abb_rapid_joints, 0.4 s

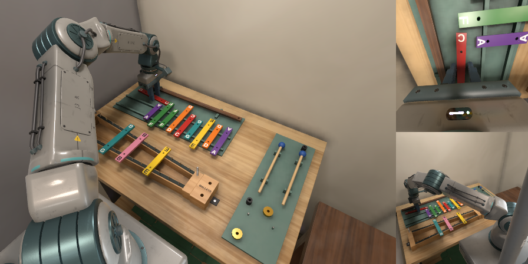R joints -51 64 -39 66 40 63 98, 615 342 844, -1 0 -100, -100 -3 1, 28. Torso joints 516. Camera 67 -213 1436, 58 36 -73, 53 -85 1
MoveAbsJ [-50.9,64.3,-39.1,66.2,40.0,62.7,98.2], vmax, fine, tool0;
g_MoveTo 28.5;
Set_torso [516.1];

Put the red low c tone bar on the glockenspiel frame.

MoveAbsJ [-50.4,64.9,-39.0,64.7,39.8,63.4,98.7], vmax, fine, tool0;
g_MoveTo 30.1;
